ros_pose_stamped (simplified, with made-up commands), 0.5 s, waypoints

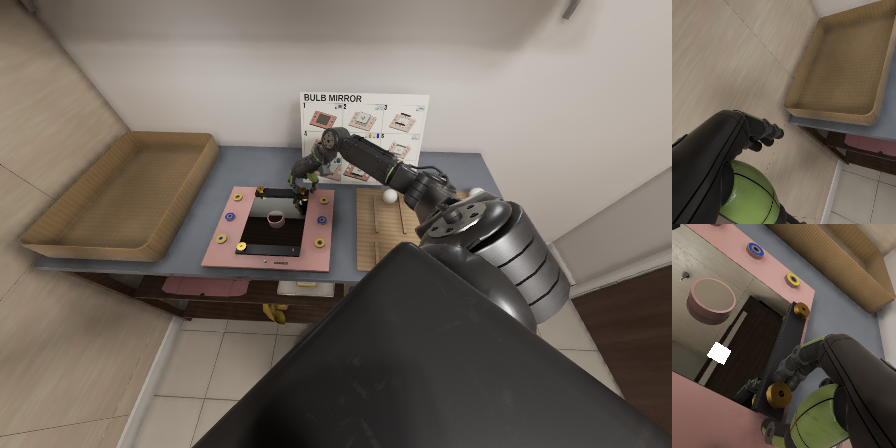R 541 -353 45, 0 1 -100, 77 63 1, 35, tips 16 23 124, 24 73 125, 7 74 126, -10 40 67, -21 39 60. L 441 274 450, 0 0 -100, -100 0 0, 96, tips 15 12 123, 21 -106 124, 4 -106 125, -13 -107 122, -28 -104 102. Base. Head -44 55. Camera 74 -49 618, 41 -40 -82, -69 -72 0
right_pose: {position: {x: 0.5413, y: -0.3531, z: 0.0450}, orientation: {x: -0.429, y: -0.903, z: -0.005, w: 0.000}}
right_gripper: {position: 0.0353}
right_thumb: {thumb_x: 0.0158, thumb_y: 0.0233, thumb_z: 0.1240}
right_index: {index_x: 0.0242, index_y: 0.0730, index_z: 0.1255}
right_middle: {middle_x: 0.0068, middle_y: 0.0741, middle_z: 0.1258}
right_ring: {ring_x: -0.0098, ring_y: 0.0401, ring_z: 0.0665}
right_little: {little_x: -0.0214, little_y: 0.0389, little_z: 0.0601}
left_pose: {position: {x: 0.4412, y: 0.2739, z: 0.4502}, orientation: {x: 0.707, y: -0.707, z: 0.000, w: 0.001}}
left_gripper: {position: 0.0960}
left_thumb: {thumb_x: 0.0151, thumb_y: 0.0120, thumb_z: 0.1231}
left_index: {index_x: 0.0211, index_y: -0.1057, index_z: 0.1242}
left_middle: {middle_x: 0.0040, middle_y: -0.1062, middle_z: 0.1253}
left_ring: {ring_x: -0.0125, ring_y: -0.1069, ring_z: 0.1215}
left_little: {little_x: -0.0281, little_y: -0.1044, little_z: 0.1022}
base: {forward: 0.0000, left: 0.0000, turn_left: 0.000}
head: {pan: -0.768, tilt: 0.961}

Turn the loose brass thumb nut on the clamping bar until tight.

right_pose: {position: {x: 0.5569, y: -0.3339, z: 0.0446}, orientation: {x: -0.429, y: -0.903, z: -0.003, w: 0.001}}
right_gripper: {position: 0.0319}
right_thumb: {thumb_x: 0.0151, thumb_y: 0.0233, thumb_z: 0.1244}
right_index: {index_x: 0.0234, index_y: 0.0703, index_z: 0.1250}
right_middle: {middle_x: 0.0065, middle_y: 0.0705, middle_z: 0.1250}
right_ring: {ring_x: -0.0097, ring_y: 0.0401, ring_z: 0.0659}
right_little: {little_x: -0.0213, little_y: 0.0393, little_z: 0.0595}
left_pose: {position: {x: 0.4419, y: 0.2725, z: 0.4501}, orientation: {x: 0.707, y: -0.707, z: 0.000, w: 0.001}}
base: {forward: 0.0001, left: -0.0002, turn_left: -0.002}
head: {pan: -0.765, tilt: 0.961}
